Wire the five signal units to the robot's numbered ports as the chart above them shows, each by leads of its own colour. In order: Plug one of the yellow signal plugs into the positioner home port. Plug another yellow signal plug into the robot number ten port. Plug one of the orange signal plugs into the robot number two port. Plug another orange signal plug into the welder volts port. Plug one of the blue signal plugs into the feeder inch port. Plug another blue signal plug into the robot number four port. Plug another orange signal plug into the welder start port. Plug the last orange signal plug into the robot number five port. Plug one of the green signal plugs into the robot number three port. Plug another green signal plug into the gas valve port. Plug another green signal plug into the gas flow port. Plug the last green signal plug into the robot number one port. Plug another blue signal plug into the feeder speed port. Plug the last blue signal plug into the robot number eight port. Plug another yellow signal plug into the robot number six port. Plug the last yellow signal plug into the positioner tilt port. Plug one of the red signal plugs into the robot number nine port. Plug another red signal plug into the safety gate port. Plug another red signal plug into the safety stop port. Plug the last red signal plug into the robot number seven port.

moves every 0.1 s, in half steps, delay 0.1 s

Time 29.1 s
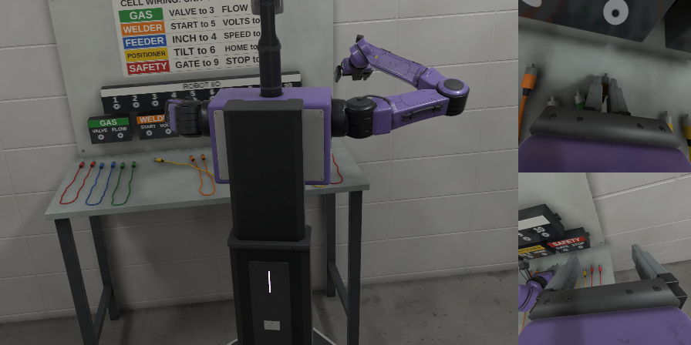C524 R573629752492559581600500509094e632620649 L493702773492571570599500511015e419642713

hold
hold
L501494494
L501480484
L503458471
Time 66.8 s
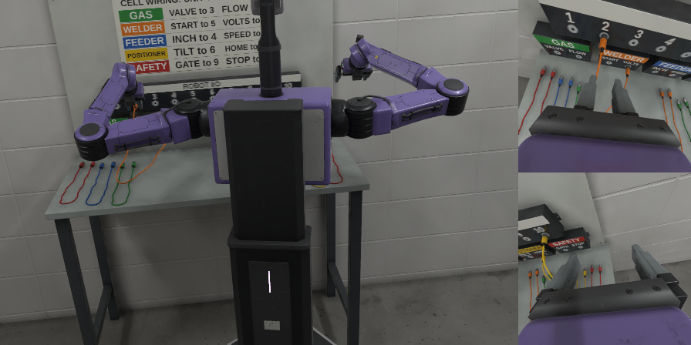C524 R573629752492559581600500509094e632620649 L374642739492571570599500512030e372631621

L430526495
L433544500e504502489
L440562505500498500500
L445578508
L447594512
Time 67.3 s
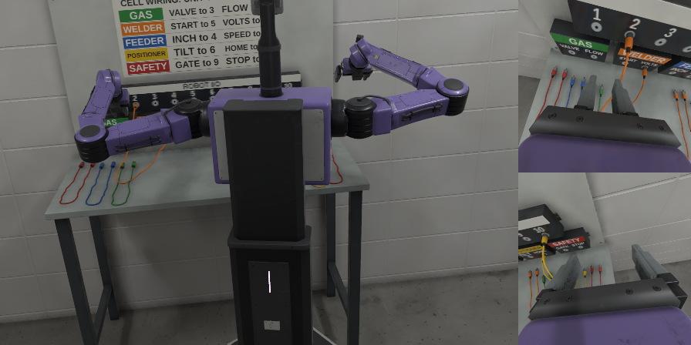C524 R573629752492559581600500509094e632620649 L359651738491571570599500513030e373632619

L450610515
L451626519
L453636521
L453640521502498502500
L455640520
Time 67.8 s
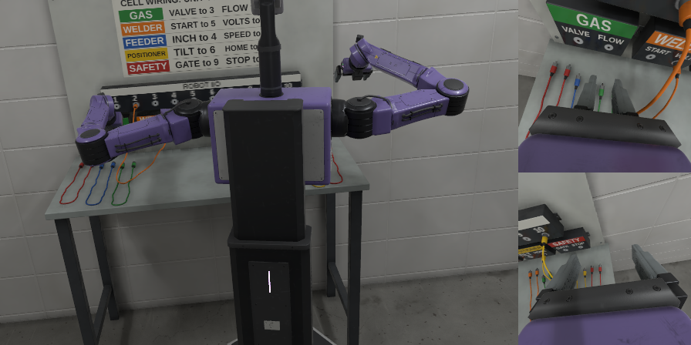C524 R573629752492559581600500509094e632620649 L350672742491571570599500513030e373636621

L459626518e492512534
L466602514
L477570510
hold
hold
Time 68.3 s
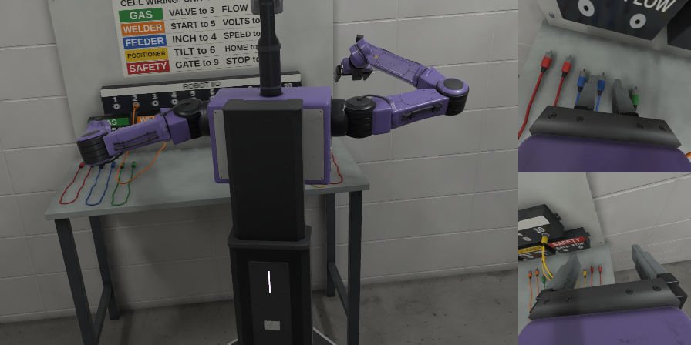C524 R573629752492559581600500509094e632620648 L343694745490571570599500514030e371638627

hold
hold
L500500500
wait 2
L498508502
L497516507500502498500
L497528515
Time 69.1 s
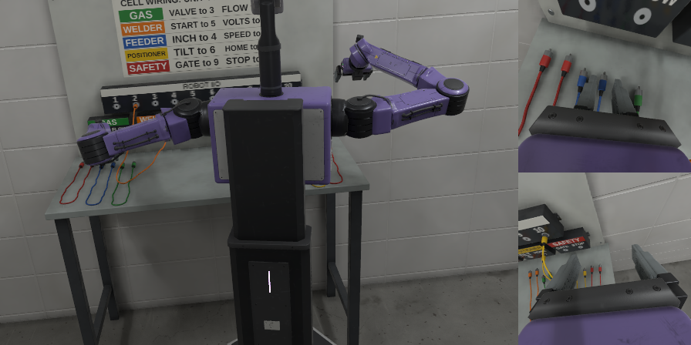C524 R573629752492559581600500509094e632620648 L343696745490571570599500514030e371639628

L495536519500504500500
L497538519498504500500
L499530514
L498518509
hold
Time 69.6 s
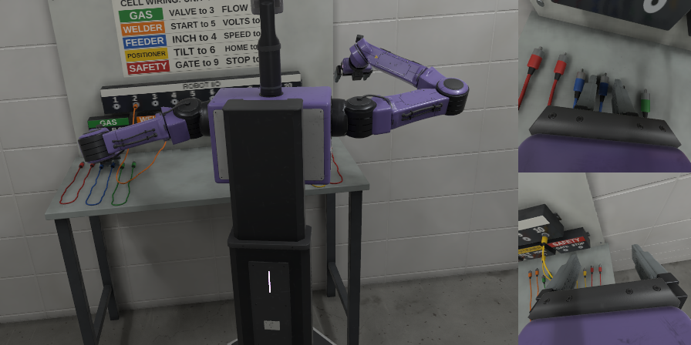C524 R573629752492559580600500509094e632620648 L342701748492571570599500512030e370639632

hold
L500500500500500500470
hold
hold
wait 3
L502482491
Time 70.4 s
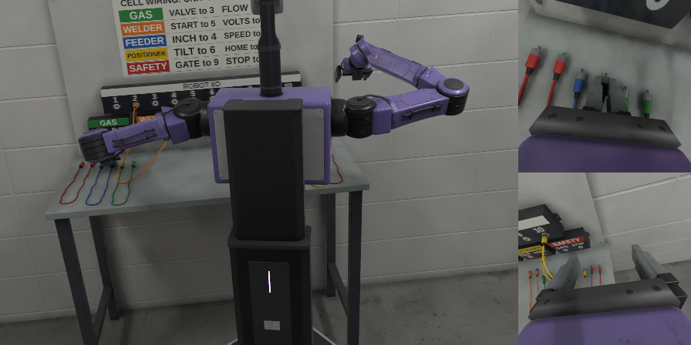C524 R573629752492559581600500509094e632620648 L342702749492571570599500512015e370639633

L505462483
L514432475
L524408473
L538386475
L549372479
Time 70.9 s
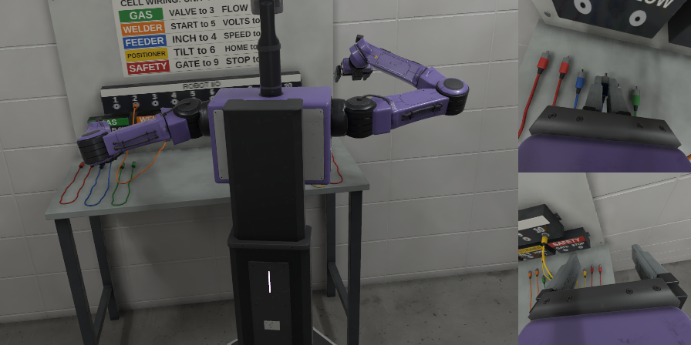C524 R573629752492559581600500509094e632620649 L344692745492571570599500512015e371639628

L556364482500500500500
L560360483
L560358483
L560360483500498500500e501476486
L560366485
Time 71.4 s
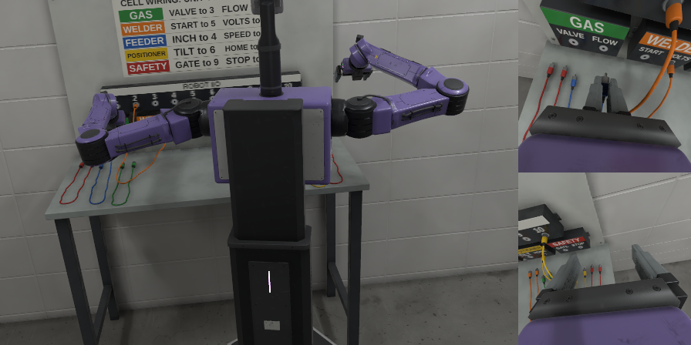C524 R573629752492559581600500509094e632620649 L356662741492571570599500512015e373635620

L561378487
R500500500 L559392489
L560408493
L564422494
L569434498
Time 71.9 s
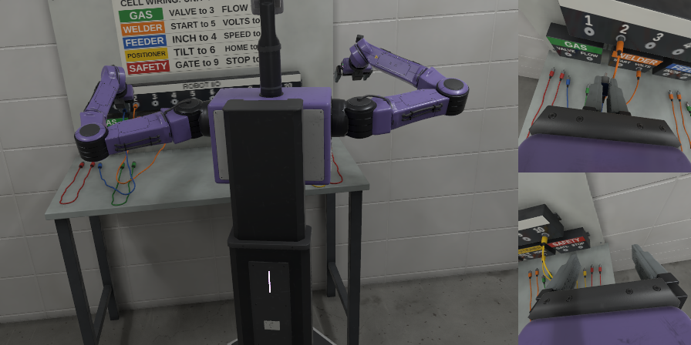C524 R573629752492559581600500509094e632620649 L368641739491571570599500513015e372631622

L577446500
L582458503
L589474506e491484530
L591486508e491484530
L590500512e492484532
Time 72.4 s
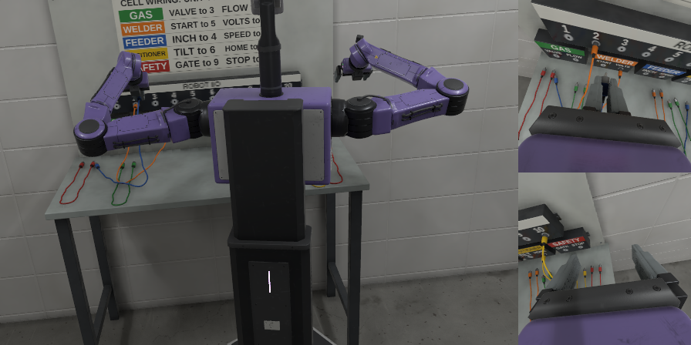C524 R573629752492559581600500509094e632620649 L382633739491571570599500513015e371630626

L586510515
L581520520500502500500
L577532522
L574544527
L573556533
